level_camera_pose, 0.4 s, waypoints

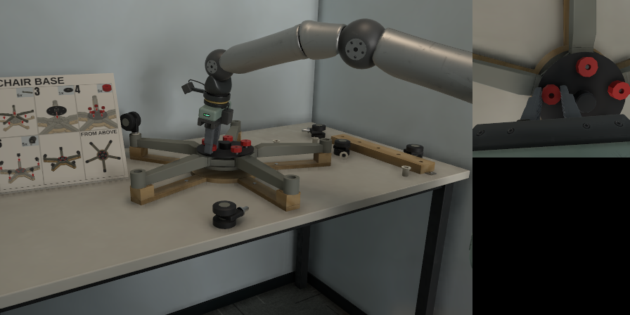R -65 342 1183, -12 98 13, 35 -8 93, 28. Camera 427, 0 30 95, 100 -1 0
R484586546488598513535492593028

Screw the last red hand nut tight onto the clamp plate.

R484585545488598513535492593043
